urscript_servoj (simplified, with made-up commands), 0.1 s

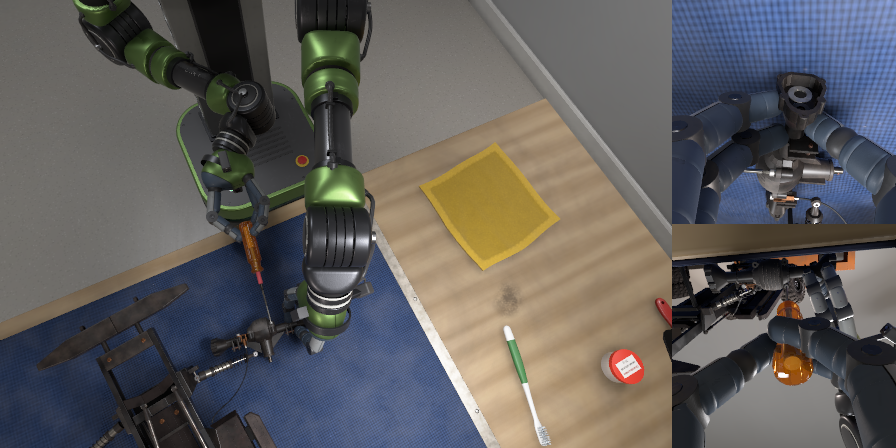R joints -29 -7 108 -83 -79 -17, 581 -159 51, 98 -14 -11, 14 99 -1, 1, tips 0 -10 143, 12 -1 144, -12 16 145. L joints -24 60 32 4 -56 -158, 745 -136 28, -15 -28 -95, 98 -14 -12, 9, tips 0 20 144, 12 -8 144, -12 -3 145. Torso joints 546. Camera 847 -165 722, -30 21 -93, 44 90 6
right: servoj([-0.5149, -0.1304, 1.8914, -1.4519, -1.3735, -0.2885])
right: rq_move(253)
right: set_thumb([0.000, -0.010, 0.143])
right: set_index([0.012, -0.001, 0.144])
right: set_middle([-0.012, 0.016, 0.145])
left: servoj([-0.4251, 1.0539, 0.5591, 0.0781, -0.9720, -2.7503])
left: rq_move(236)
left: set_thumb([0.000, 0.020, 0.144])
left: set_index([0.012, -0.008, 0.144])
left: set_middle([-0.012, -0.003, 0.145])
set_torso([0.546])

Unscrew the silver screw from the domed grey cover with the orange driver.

right: servoj([-0.4855, -0.1634, 1.8033, -1.9009, -1.1774, -0.5810])
right: rq_move(255)
right: set_thumb([0.000, 0.019, 0.124])
right: set_index([0.012, -0.002, 0.143])
right: set_middle([-0.012, -0.024, 0.118])
left: servoj([-0.4254, 1.0545, 0.5557, 0.0806, -0.9716, -2.7550])
left: rq_move(255)
left: set_thumb([0.000, -0.014, 0.125])
left: set_index([0.012, 0.024, 0.122])
left: set_middle([-0.012, 0.016, 0.134])
